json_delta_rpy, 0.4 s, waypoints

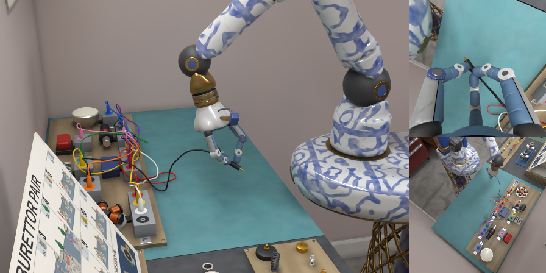R 400 107 932, -30 11 -95, 95 16 -28, 13, tips 0 -26 147, 7 -5 138, -7 -5 138. Base. Camera 407 1186 1476, 4 -91 -41, -100 -4 1

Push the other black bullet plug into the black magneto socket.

{"arm": {"position": {"x": 80.4, "y": 73.6, "z": 31.3}, "rotation": {"roll": 3.5, "pitch": -29.1, "yaw": 4.9}, "grip": 0.14, "thumb": {"thumb_x": 0.0, "thumb_y": 0.9, "thumb_z": -0.6}, "index": {"index_x": -18.4, "index_y": -1.4, "index_z": -12.4}, "middle": {"middle_x": 17.5, "middle_y": -2.0, "middle_z": -12.0}}}
